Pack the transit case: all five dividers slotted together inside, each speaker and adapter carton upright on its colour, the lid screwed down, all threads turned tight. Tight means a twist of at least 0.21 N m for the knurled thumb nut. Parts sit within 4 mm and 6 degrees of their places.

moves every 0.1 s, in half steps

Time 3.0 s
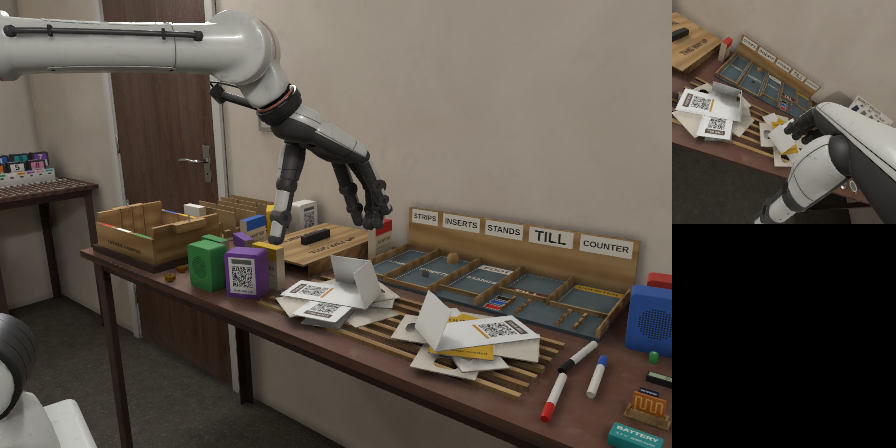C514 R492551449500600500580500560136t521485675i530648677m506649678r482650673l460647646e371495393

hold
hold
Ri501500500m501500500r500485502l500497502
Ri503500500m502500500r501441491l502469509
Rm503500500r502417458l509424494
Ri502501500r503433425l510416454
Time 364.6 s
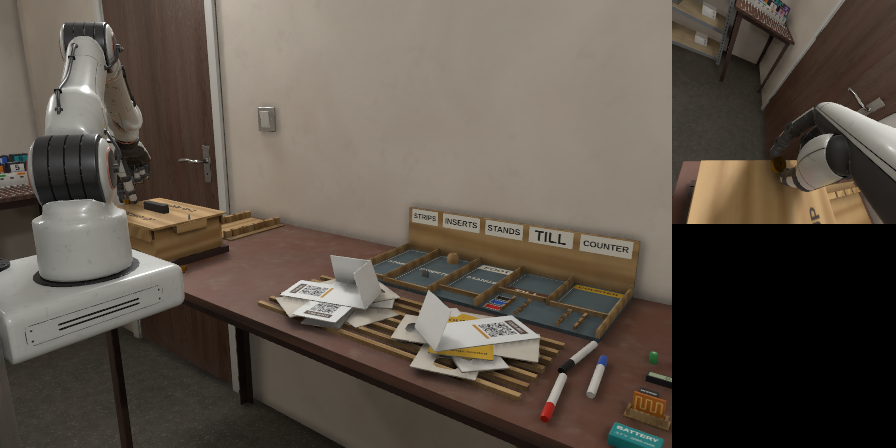C514 R329580657500600500466500594000t504553677i539582678m509564598r486559587l469558579e370476534

Rt509505500i495492498
Ri495493497
Rt510505499i495493497
Rt511505499i494494497
Rt512505498i493493497
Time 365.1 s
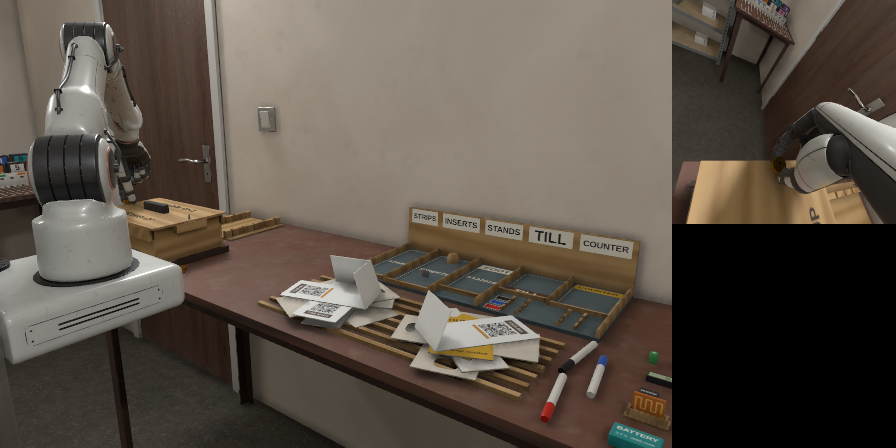C514 R329580657500600500466500594002t508551677i534585679m509564598r486559587l469558579e370476534

Rt513506498i493492497
Rt512507497i493491496
Rt511509497i495490497
Rt509510497i497490497
Rt503499500i498501500
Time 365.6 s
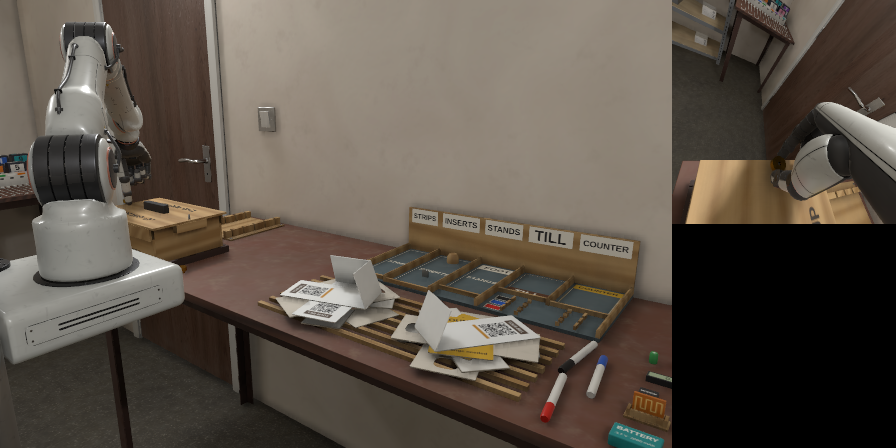C514 R329580657500600500466500594009t521546677i522588679m509564598r486559587l469558579e370476534

Rt501496500i499504500
Rt500496500i501504500
Rt495498500i506502500
Rt487502500i512498500
Rt483507500i515494500
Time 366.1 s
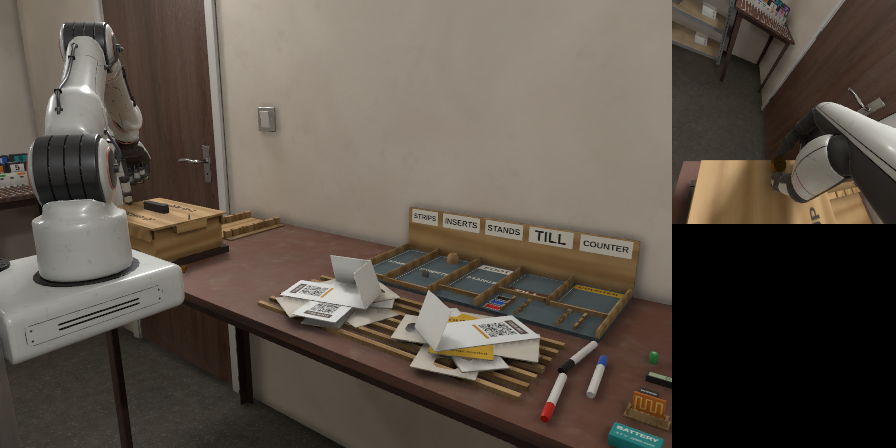C514 R329580657500600500466500594014t515542677i529592679m509564598r486559587l469558579e370475534

Rt486508499i512492499
Rt495509499i504492499
Rt504509499i498491498
Rt508510499i494490498
Rt509506500
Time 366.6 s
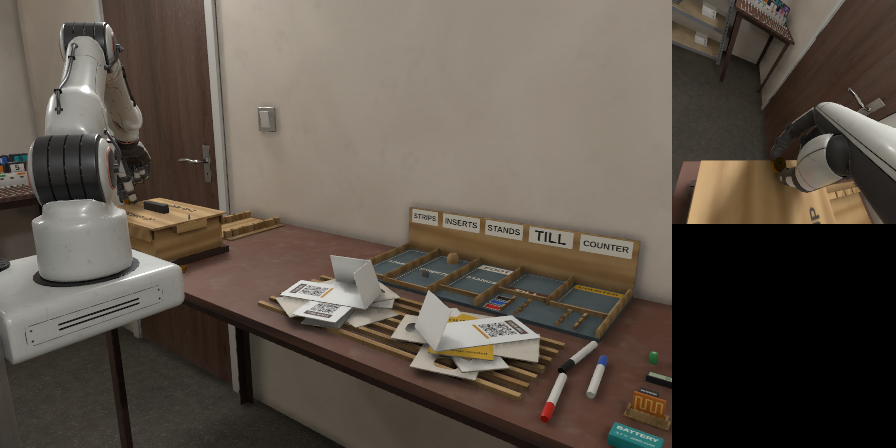C514 R328580657500600500466500594000t505554676i538582678m509564598r486559587l469558579e370476534

Ri496493498
Rt509504500i496494498
Rt510504499i495494498
Rt511504498i493494497
Rt512505498i493494497
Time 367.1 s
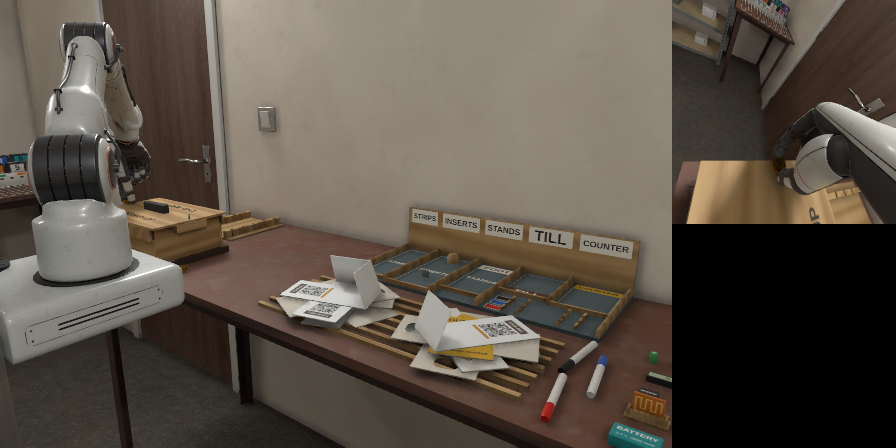C514 R329580657500600500466500594003t510550677i533585679m509564598r486559587l469558579e370475534

Rt512507498i493493497
Rt512508497i494492497
Rt510510497i495491497
Rt505500500i496500500
R500498496t503498500i499503500
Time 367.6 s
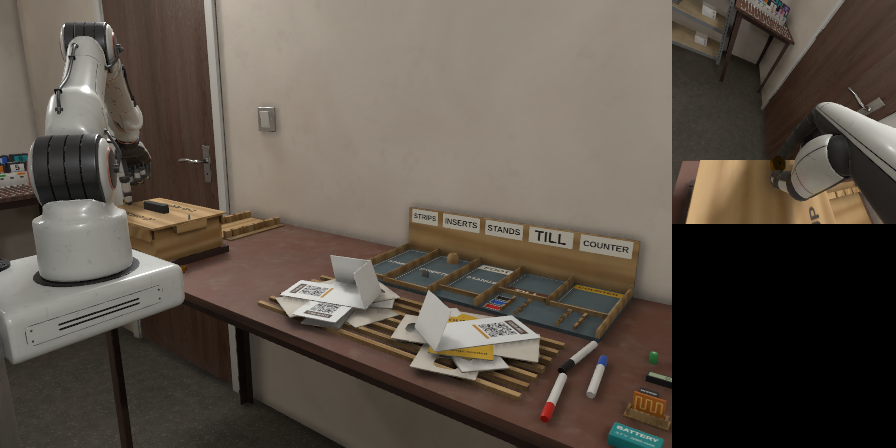C514 R329580657500600500466500594010t520545677i522588679m509564598r486559587l469558579e370476534

Rt502496500i500504500
Rt498497499i503503499
Rt490500500i509500500
Rt484505500i515496500
Rt484509500i514492500
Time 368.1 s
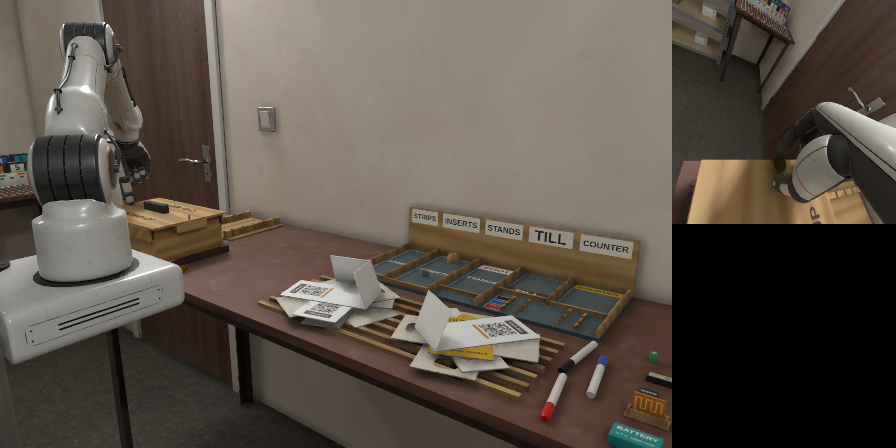C514 R329580656500600500466500594013t511543677i532591679m509564598r486559587l469558579e370475534

Rt492509499i508492499
Rt500510499i500491499
Rt507510499i496490498
Rt508509499i494489497
Rt509505500i495492498
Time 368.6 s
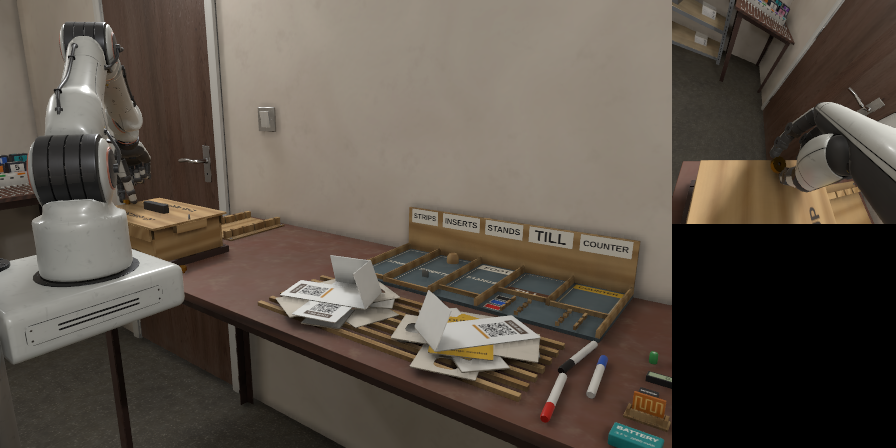C514 R329580657500600500466500594000t505554676i538582678m509564598r486559587l469558579e370475534

Ri495493498
Rt510504499i494493497
Rt511504499i493493497
Rt513505498i493493497
Rt513506498i493492497
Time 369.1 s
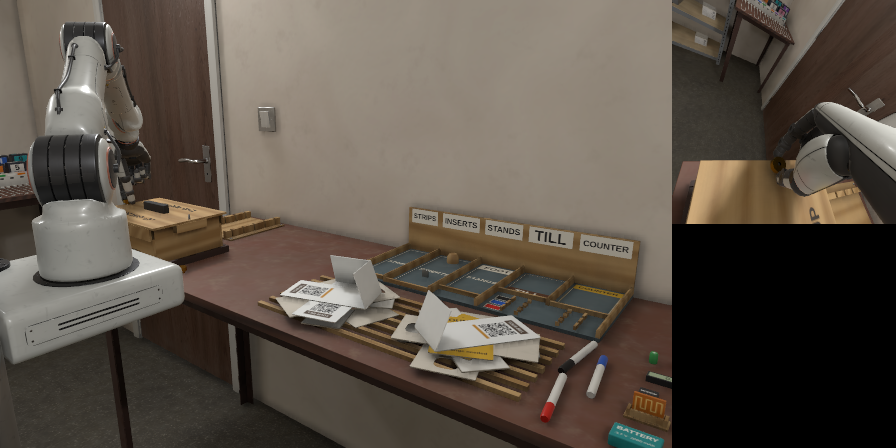C514 R329580657499600500466499594005t511549677i531587679m509564598r486559587l469558579e370475534

Rt512508497i494491496
Rt510509497i495490496
hold
Rt502498500i498501500
Rt500495500i499504500
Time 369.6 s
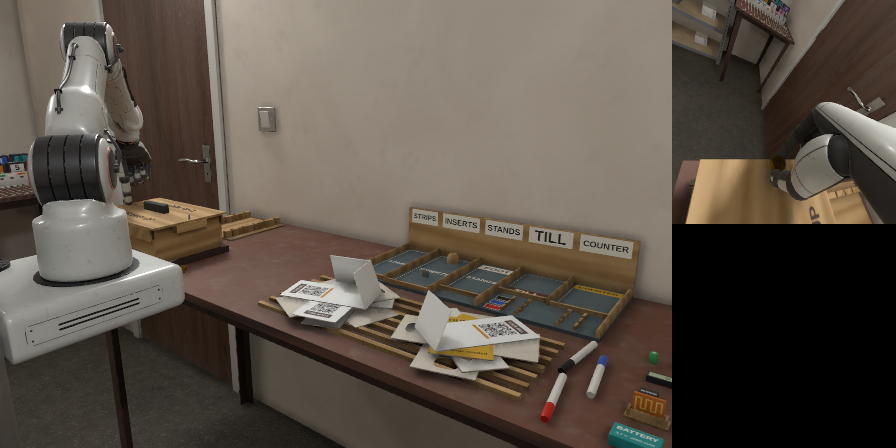C514 R329580657500600500466500594009t521546677i522589678m509564598r486559587l469558579e370475534

Rt499495500i501504500
Rt493498500i507501500
Rt486503500i513497500
Rt483508500i515493500
Rt489509500i511492500
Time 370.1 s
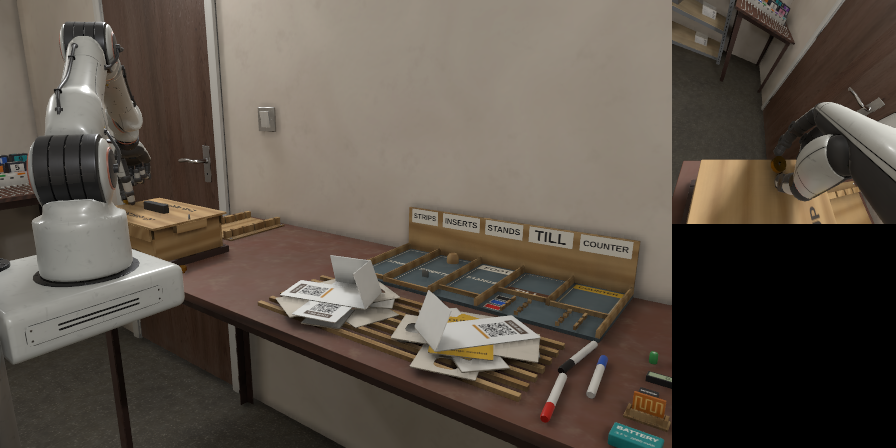C514 R329580656500600500466500594010t507545677i535589678m509564598r486559587l469558579e370475534

Rt497509499i503492499
Rt505510499i497490498
Rt508510499i494490498
Rt508505500i495492498
Rt508504500i495493498
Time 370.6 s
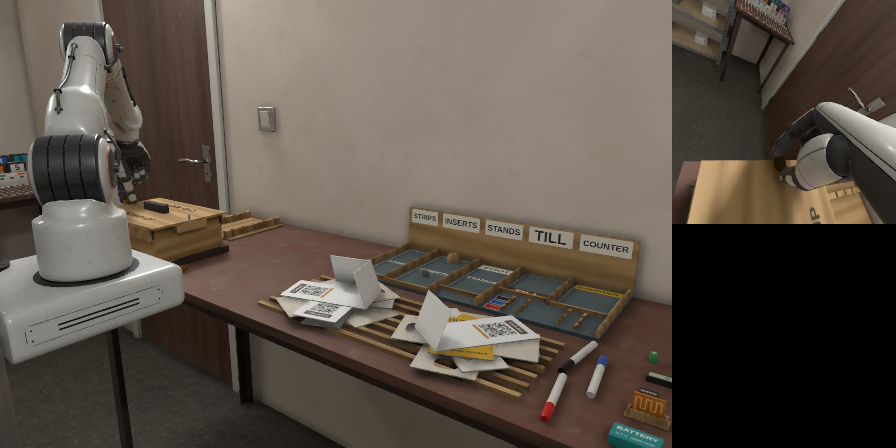C514 R328580657500600500466500594000t506554677i537582679m509564598r486559587l469558579e370475534

Rt509504499i495494497
Rt510504499i494494497
Rt511505498i493493497
Rt512505498i493493497
Rt512507497i494492497
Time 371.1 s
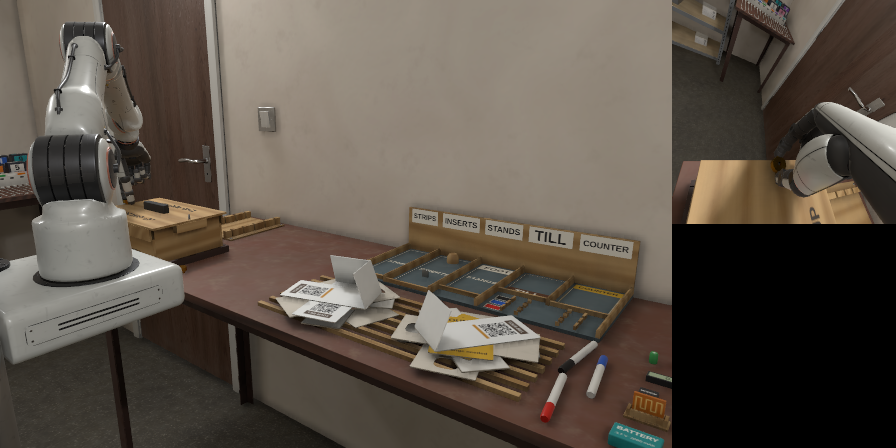C514 R329580657500600500466500594006t513548677i529587679m509564598r486559587l469558579e370475534

Rt511509497i495491497
Rt509510497i496490497
Rt504499500i497500500
Rt502497500i499503500
Rt500496500i500504500
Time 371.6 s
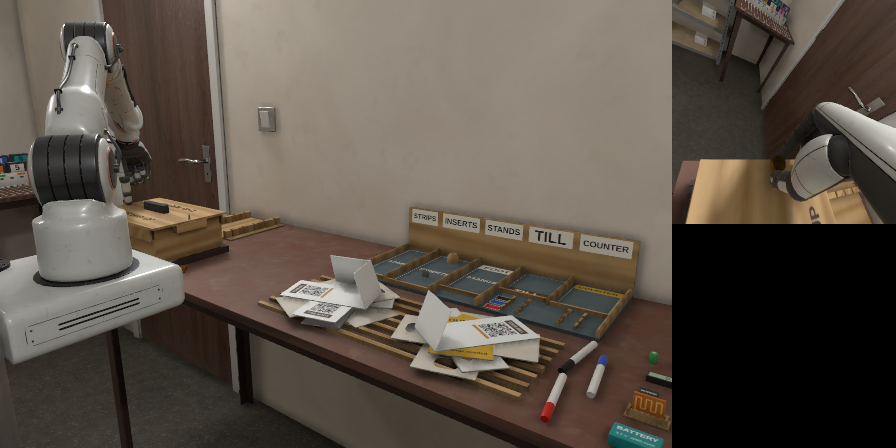C514 R329580657500600500466500594012t521544677i522590679m509564598r486559587l469558579e370475534

Rt496498499i504503499
Rt489501500i511499500
Rt484506500i515495500
Rt486509500i514492500
Rt493509499i506492499
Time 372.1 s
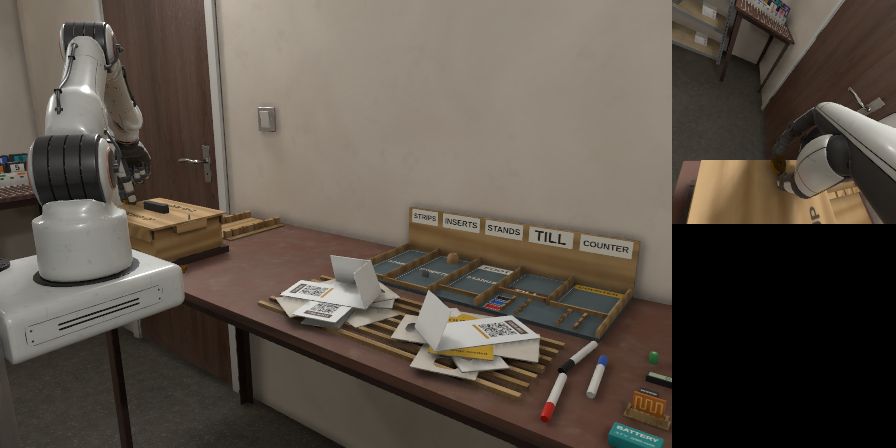C514 R329580656500600500466500594007t504547677i538587679m509564598r486559587l469558579e370475534

Rt502509499i499491498
Rt508510499i495490498
Rt509506500i494491498
Rt508505500i495492498
Rt509505499i495493497
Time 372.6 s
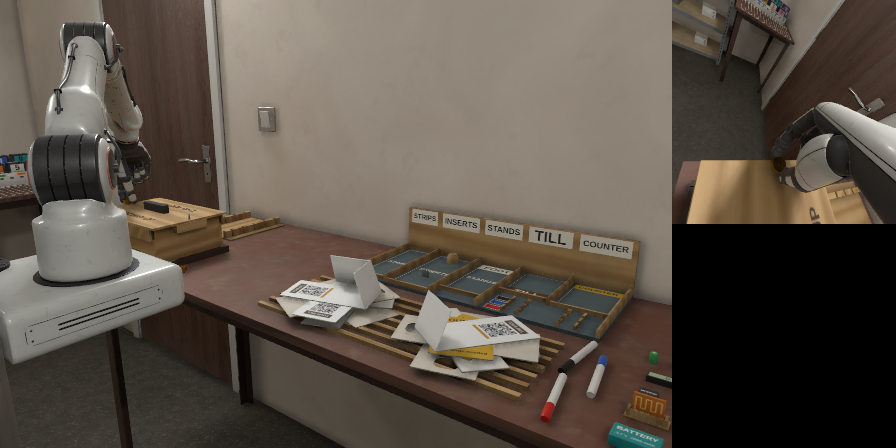C514 R329580657500600500466500594000t506553677i537583679m509564598r486559587l469558579e370475534

Rt510505499i495493497
Rt511505499i493493497
Rt512505498i493492497
Rt513506498i493492497
Rt512508497i494490496
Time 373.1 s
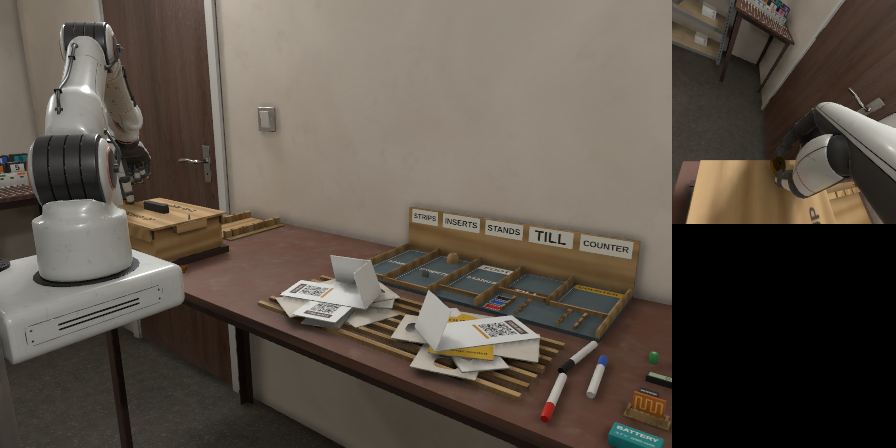C514 R329580657500600500466499594007t515548677i528588679m509564598r486559587l469558579e370475534

R500498496t510509497i495490497
Rt504499499i496499499
Rt501497500i498502500
Rt501496500i500504500
Rt498497500i502503500
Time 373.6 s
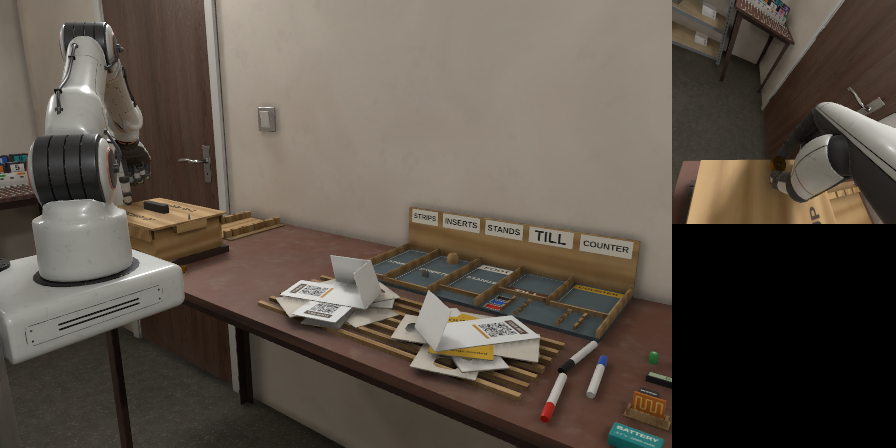C514 R329580657500600500466500594013t521543677i522591679m509564598r486559587l469558579e370476534

Rt491499500i508501500
Rt485504500i514496500
Rt484508500i515492500
Rt490509500i509492500
Rt499509500i502492499
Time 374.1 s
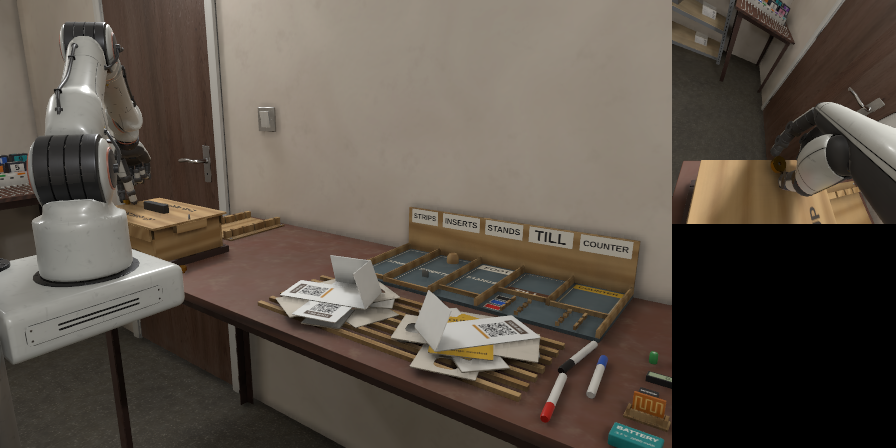C514 R329580657500600500466500594005t503549677i540585679m509564598r486559587l469558579e370476534

Rt506510499i496490498
Rt508510498i494490497
Rt508505500i495493498
hold
Rt509504499i495494497
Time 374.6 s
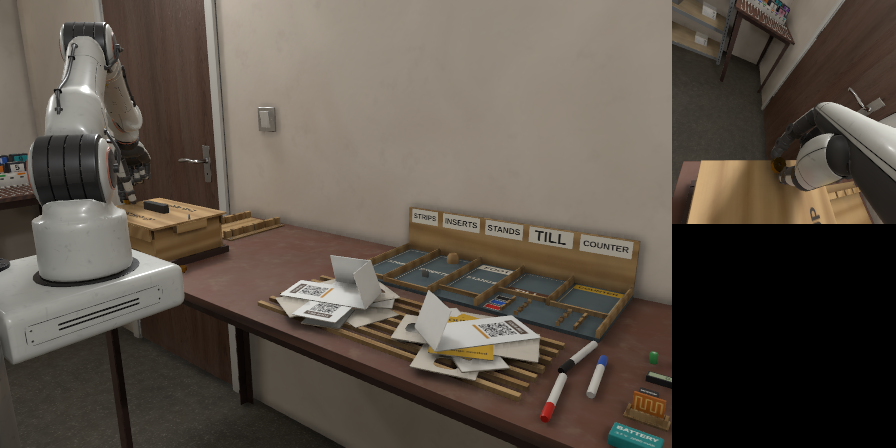C514 R328580657500600500466500594000t506553677i536583679m509564598r486559587l469558579e370476534

Rt511504498i494494497
Rt512504498i493494497
Rt512506498i493493497
Rt511507498i493492497
Rt511509497i495491497
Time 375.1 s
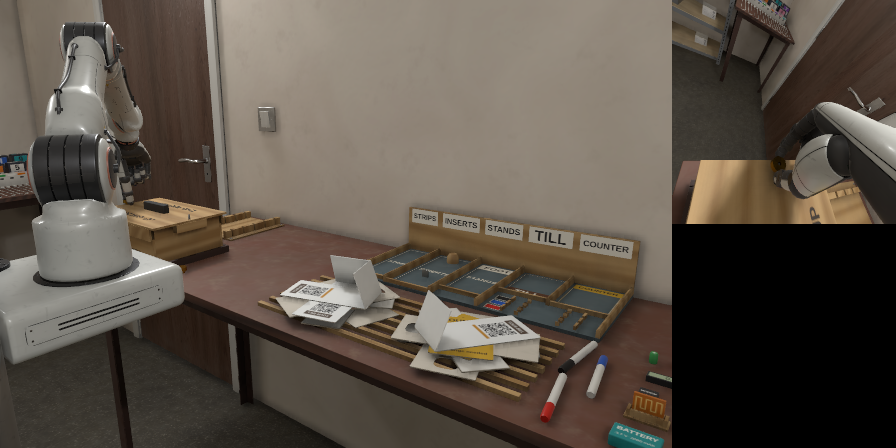C514 R329580657500600500466500594008t515547677i526588679m509564598r486559587l469558579e370476534

Ri496490497
Rt504499500i498501500
Rt502496500i499504500
Rt500496500i501504500
Rt495498499i506502499
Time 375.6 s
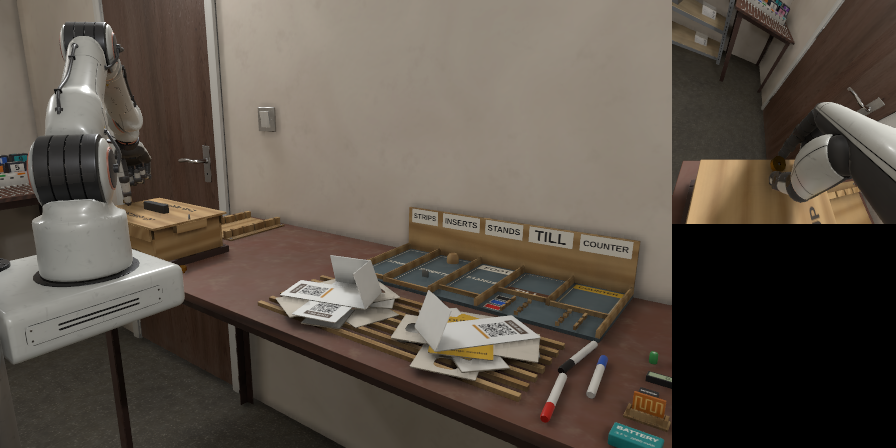C514 R329580657500600500466500594014t521542677i522591678m509564598r486559587l469558579e370475534

Rt488502500i512498500
Rt484507500i515494500
Rt486509500i512492500
Rt495509499i505492499
Rt504510499i498491498
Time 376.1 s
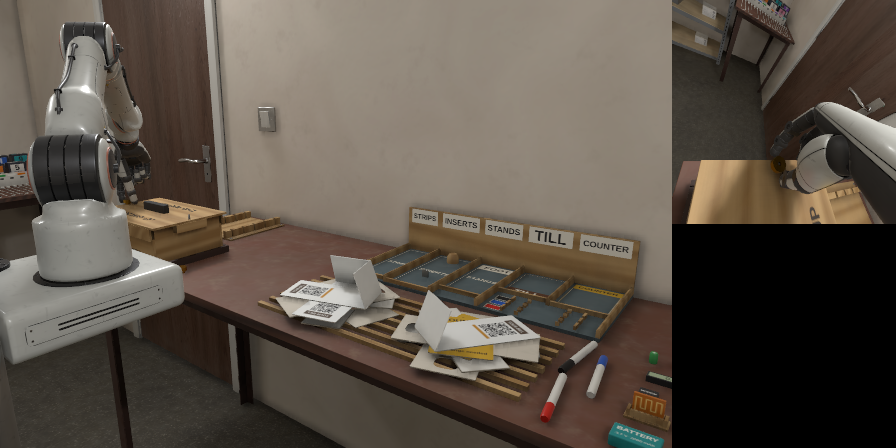C514 R329580657500600500466500594002t502550677i540584678m509564598r486559587l469558579e370476534

Rt508510499i494490498
Rt509506500
Ri495492498
Rt509505499i495493497
Rt510505499i494493497
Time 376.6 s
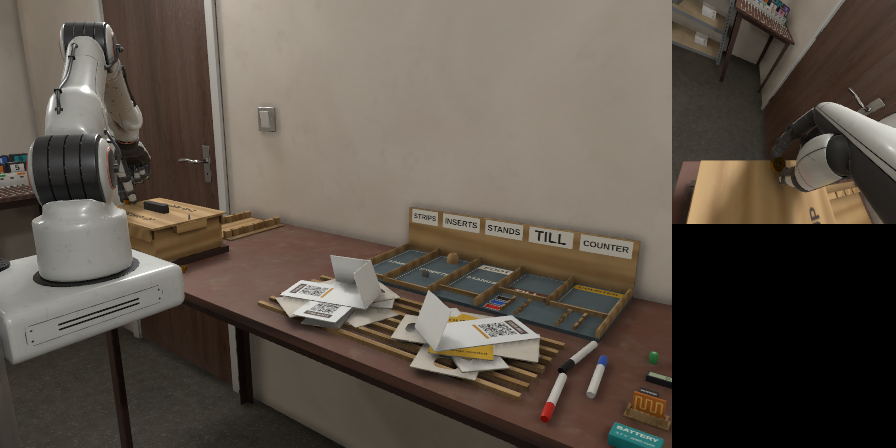C514 R329580657499600500466500594000t506552677i536584679m509564598r486559587l469558579e370475534

Rt512505498i493493497
Rt513505498i493493497
Rt512507498i493492497
Rt511508498i494491497
Rt510509497i496490497
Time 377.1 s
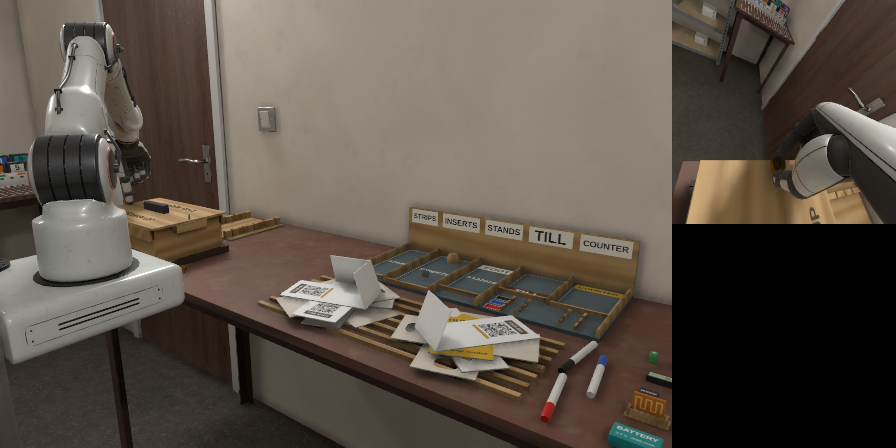C514 R329580657499600500466499594008t517547677i525588679m509564598r486559587l469558579e370476534

Rt504499499i496500499
Rt502497499i498503499
Rt501496500i499504500
Rt497497500i503503500
Rt490500500i510500500
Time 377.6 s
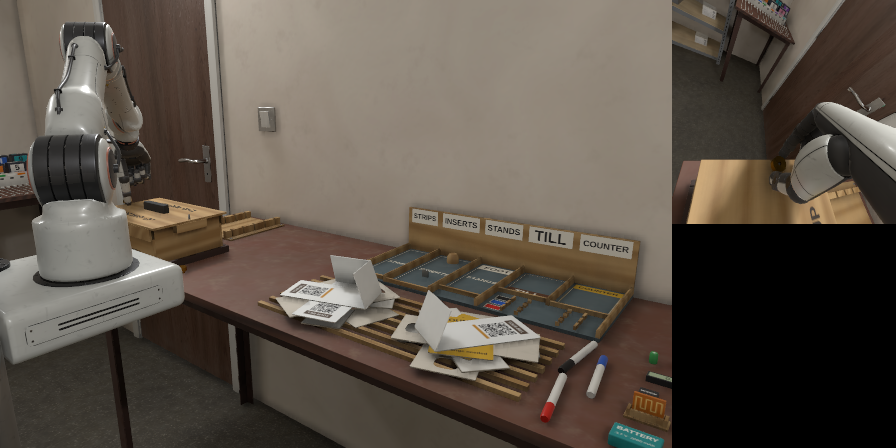C514 R329580656500600500466500594014t520542677i523592678m509564598r486559587l469558579e370476534

R500498498t485505500i515495500
Rt485508500i515492500
Rt492509500i508492500
Rt500509500i500491499
Rt507510499i495490498
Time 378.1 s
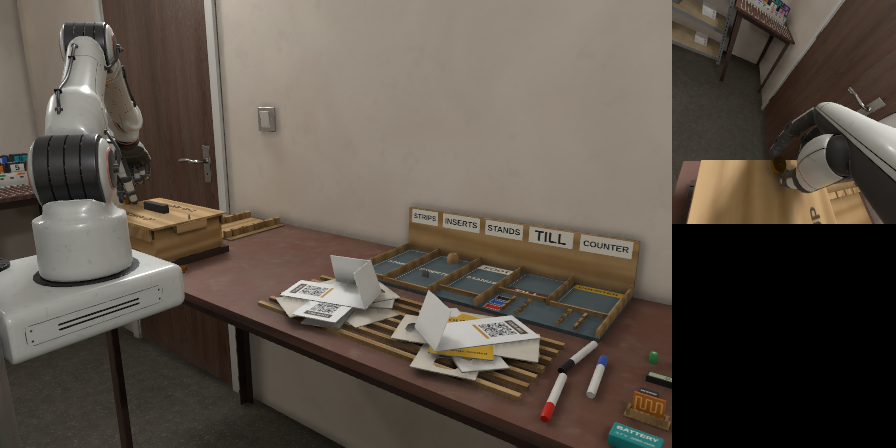C514 R329580657500600500466500594000t503552677i540582678m509564598r486559587l469558579e370476534

Rt508510499i494490498
Rt508505500i495493498
Rt509504499
Rt510504499i495494497
Rt511504499i494494497
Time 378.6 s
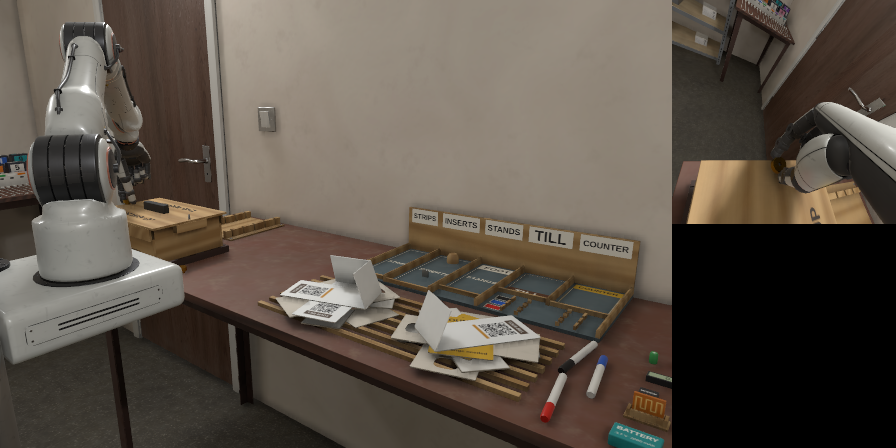C514 R328580657499600500466500594000t507552677i536583679m509564598r486559587l469558579e370476534

Rt512505498i492494497
Rt513506498i492493497
Rt513507498i493492497
Rt513508498i495492497
Rt513509498i497491497
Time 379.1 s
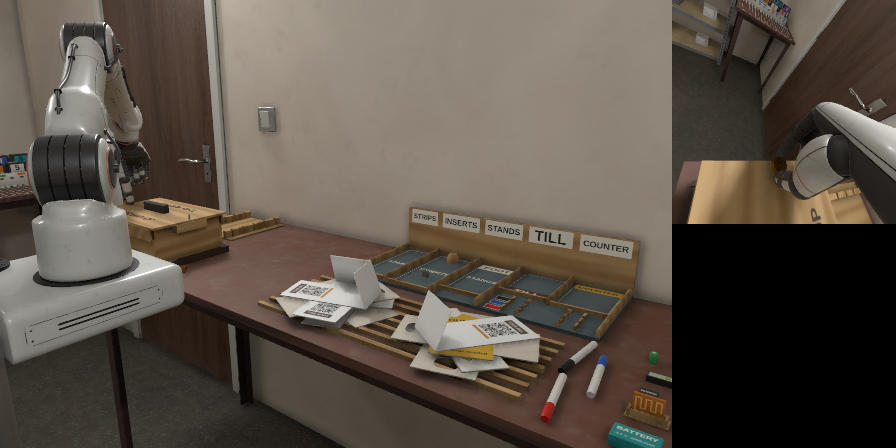C514 R328580657499600500465500594007t512547677i525588679m509564598r486559587l469558579e370476534

Rt509506499i498493498
Rt506499499i499500499
Rt505494500i500505500
Rt504494500i500505500
R498496496
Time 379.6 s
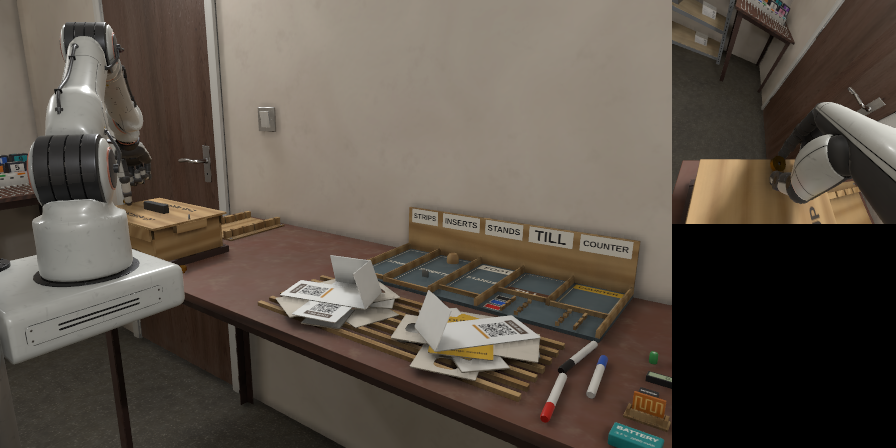C514 R329580657500600500466500594014t521542677i522591678m509564598r486559587l469558579e370476534

hold
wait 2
Rm500500503r500499502l500499501
Ri499500500m499500503r500497505l500500502
Rm499500503r500498505l500500502
Rt500495500i499504500m499500503r500500503l501500502
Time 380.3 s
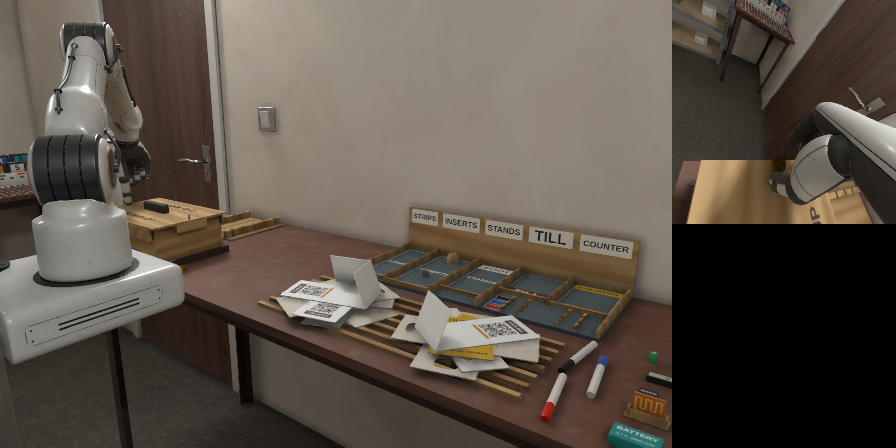C514 R329580657500600500466500594016t521541676i521593678m509563601r486557592l469557582e370476534

Rr500500502
R500496498t500496500m500500502r500500501l501499501
Rm500499502l500499501
R500492496l500499501
R502482496m500499501l501499501
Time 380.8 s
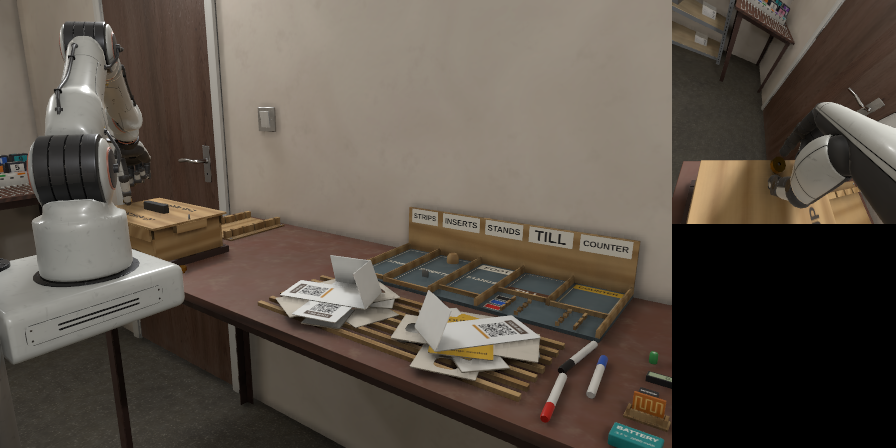C514 R329579656500600500466500594022t521536676i521597678m509563605r486557594l469556583e370475534

R502472498m500499501l501499501
R500466498
R500472498
R500484498
hold
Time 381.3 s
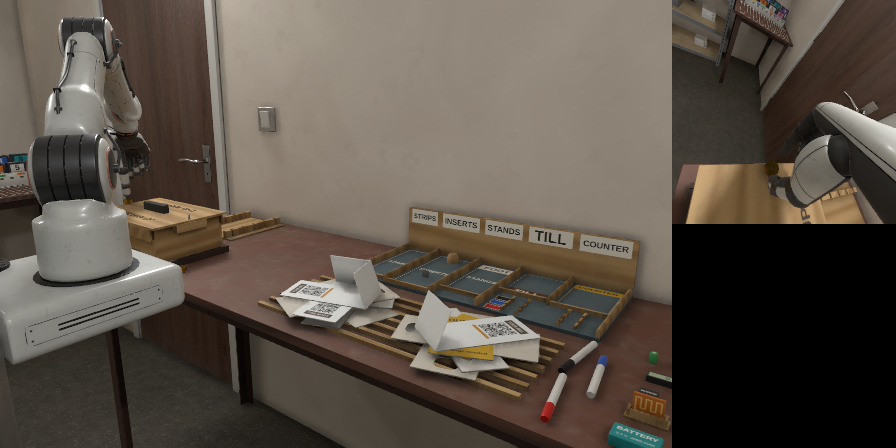C514 R329574657500600500466500594022t521536676i521597678m509562606r486557594l470555584e371473533

hold
R508486488500504500500t500499500i500501499
R518476474500508500500
R538480452500516500500m499500500
R554492434500524500500i500501500
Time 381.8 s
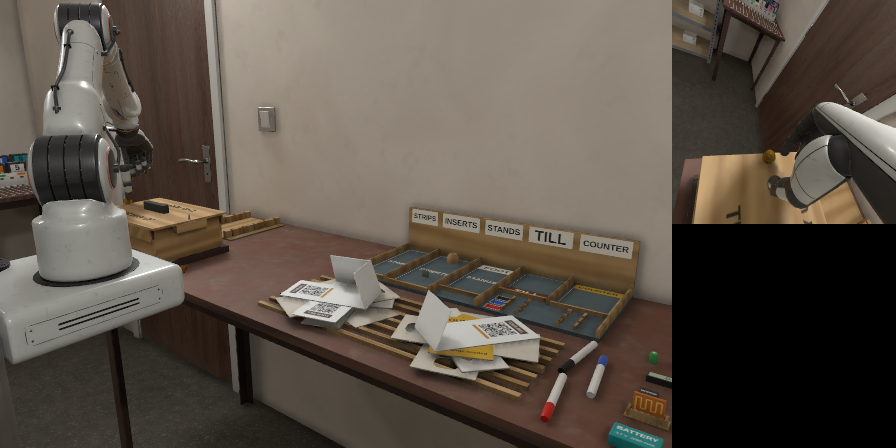C514 R335571650499600500475499597023t521535676i522597677m508562606r486557594l470555584e372467527

R562498422500528500500
R564498418498530498500
R566498418498530498500
R566500418498530498500
R566500418498530498500i500501500
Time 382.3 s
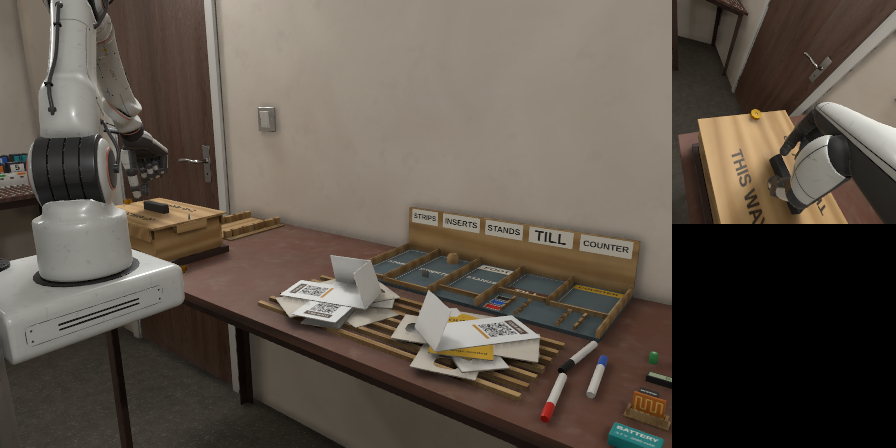C514 R352571628498600501503499600023t521535676i522597678m508562606r486557594l470555584e378453510

R566500418498530498500
R566500420496530496500
R566500420496530496500
R568500418496530498500
R568500416498530498500
